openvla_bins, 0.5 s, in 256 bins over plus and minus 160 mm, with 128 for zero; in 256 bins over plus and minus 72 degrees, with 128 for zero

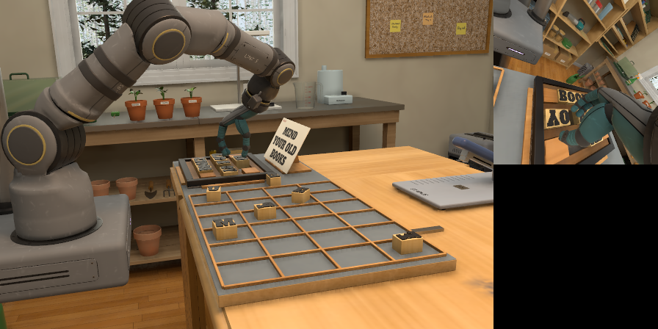R -28 -29 1042, 4 97 24, -85 -9 52, 38, tips 12 14 105, 17 65 106, 3 65 106. Base. Camera 297, -4 -97 -23

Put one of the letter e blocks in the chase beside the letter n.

177 143 96 130 185 142 123 128 128 128 128 128 128 128 128 128 128 128 128
